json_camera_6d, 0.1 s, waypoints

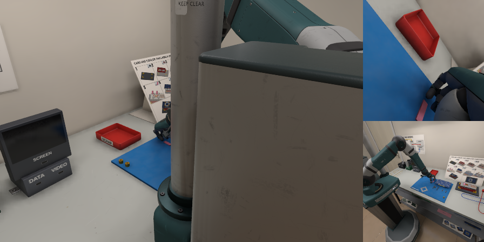R -52 89 914, 16 80 58, -70 -32 64, 29, tips 15 17 107, 16 77 107, 6 44 74. Base. Camera 478, 2 -90 -43
{"arm": {"position": [-0.052, 0.089, 0.914], "rotation": [-0.693, 0.506, -0.513, -0.703, -0.319, 0.635], "gripper": 0.029, "thumb": [0.015, 0.017, 0.107], "index": [0.016, 0.077, 0.107], "middle": [0.006, 0.044, 0.074]}, "base": [0.000, 0.000, 0.000]}

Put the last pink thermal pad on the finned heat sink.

{"arm": {"position": [-0.054, 0.091, 0.913], "rotation": [-0.694, 0.499, -0.519, -0.703, -0.316, 0.637], "gripper": 0.025, "thumb": [0.016, 0.022, 0.107], "index": [0.016, 0.073, 0.108], "middle": [0.006, 0.044, 0.074]}, "base": [0.000, 0.000, 0.000]}
